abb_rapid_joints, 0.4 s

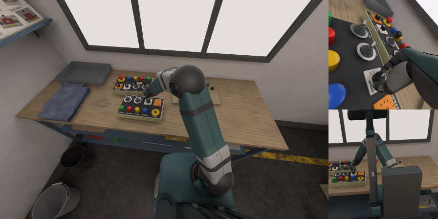R joints -35 38 102 3 0, 553 359 76, 0 0 -100, 82 57 0, 15, tips 15 26 124, 15 68 125, 7 43 74. Torso joints 607. Base. Camera 11 180 747, 57 5 -82, 9 -100 0
MoveAbsJ [-34.6,38.4,101.8,2.7,0.0], vmax, fine, tool0;
g_MoveTo 15.1;
Set_thumb [15.4,25.6,124.1];
Set_index [14.9,68.1,125.2];
Set_middle [6.6,43.4,73.9];
Set_torso [606.9];
Set_base [0.0,0.0,0.0];

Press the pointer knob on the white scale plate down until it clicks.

MoveAbsJ [-34.1,38.3,102.8,1.1,6.9], vmax, fine, tool0;
g_MoveTo 0.0;
Set_thumb [16.4,36.3,122.0];
Set_index [17.1,57.1,123.1];
Set_middle [6.6,43.4,70.9];
